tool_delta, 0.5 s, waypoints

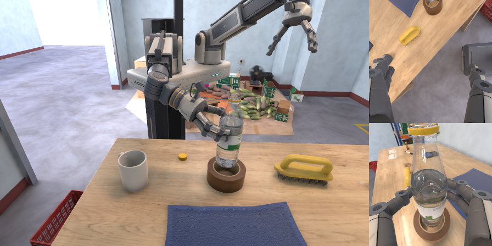R 120 278 478, 83 33 -44, -47 1 -88, 52, tips 0 -36 145, 12 32 146, -12 33 146. L 366 117 743, -17 91 -39, -59 23 78, 126, tips 0 75 145, 12 -74 147, -12 -74 147. Camera 462, 0 48 88, 100 0 0

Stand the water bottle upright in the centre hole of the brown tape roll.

R498495503500500500485t500518496i500485497m500486497 L500500500500500500500
